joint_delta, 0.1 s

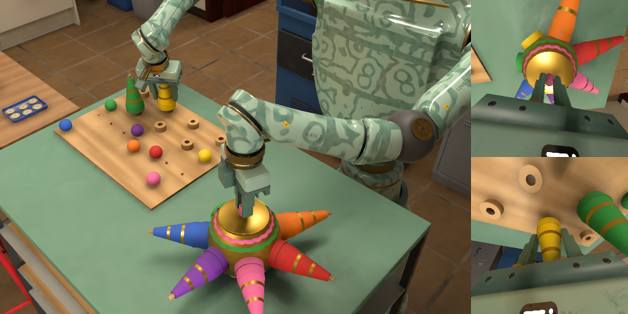R joints 42 78 -49 105 114 -118 -150, 348 -485 922, -22 -15 -96, 56 -83 0, 45. L joints 79 -1 -57 56 105 -133 -107, 574 25 1014, 0 -1 -100, 38 92 -1, 16. Torso joints 355. Base. Camera 1050 468 1700, -54 -53 -65, -69 72 -2

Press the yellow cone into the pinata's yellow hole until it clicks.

R510504502505515485509497 L497499499499498503500484 B500500500
